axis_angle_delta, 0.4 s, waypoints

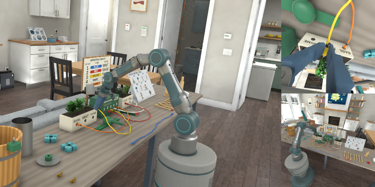R 678 -8 152, 37 5 -93, -5 100 4, 10. Base. Camera -337 1434 743, 42 -87 -25, -88 -45 11

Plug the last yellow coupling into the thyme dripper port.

position: 2.4 -5.9 -8.0; rotation: 0.54 0.83 0.14 21.6; gripper: 0.0
base: 0.0 0.0 0.0
